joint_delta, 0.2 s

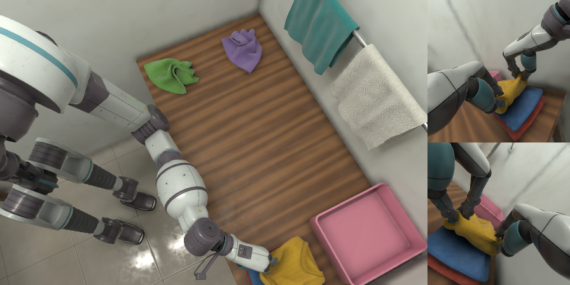R joints 40 31 -32 91 53 -35 -25, 792 -115 113, 42 20 -89, 63 64 44, 4, tips 19 41 154, 30 64 155, 5 66 156. L joints 31 13 -43 106 -26 -64 63, 699 -35 116, 46 -11 -88, -88 -16 -44, 1, tips 23 -43 153, 31 -65 156, 6 -63 155. Torso joints 535. Base. Camera 535 -27 1148, -10 31 -94, 95 30 0

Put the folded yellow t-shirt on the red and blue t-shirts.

R487506497491522530476496t506536486i499477489m501487493 L486498491488468522527499t502466486i498525489m501512493 B500500500
